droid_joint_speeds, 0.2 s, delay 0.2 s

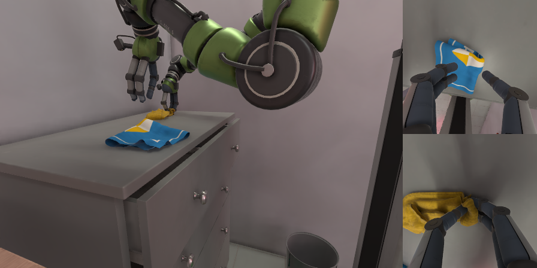R joints 11 42 46 46 -95 82, 695 -245 199, 1 11 -99, -3 -99 -11, 1, tips 0 -12 146, 12 6 148, -12 6 148. L joints -5 3 125 35 -99 123, 491 125 301, 17 2 -98, 28 -96 2, 45, tips 0 31 146, 12 -30 147, -12 -31 147. Torso joints 741. Base. Camera 90 542 328, 47 -85 -24, -88 -48 -2

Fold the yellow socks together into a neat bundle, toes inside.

[-0.05, -0.06, 0.22, -0.09, -0.05, 0.12, 1.00, 0.000, 0.000, 0.000, 0.000, 0.000, 0.000, 0.000, 0.000, 0.000, 0.00, 0.00, 0.00, 0.00, 0.00, 0.00, 0.64, 0.000, 0.000, 0.000, 0.000, 0.000, 0.000, 0.000, 0.000, 0.000, 0.000, 0.000, 0.000, 0.00]
